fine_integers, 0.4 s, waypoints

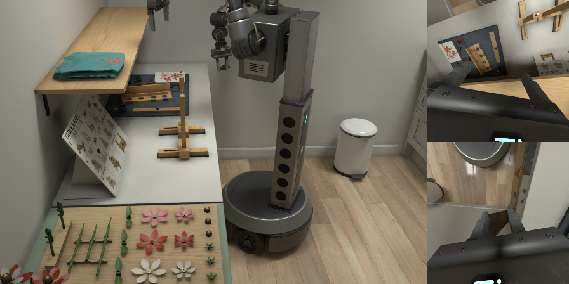R 404 -254 870, -9 -2 -100, 71 70 -8, 40. L 447 336 1267, 8 -14 -99, -3 99 -14, 110. Base. Camera -546 1876 1734, 37 -78 -51, -90 -43 1
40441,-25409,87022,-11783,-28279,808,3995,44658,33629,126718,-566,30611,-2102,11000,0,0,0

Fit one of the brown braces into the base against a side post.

40522,-25199,87040,-11785,-28287,841,3043,44504,33903,126716,-568,30598,-2127,11000,-1,0,-256
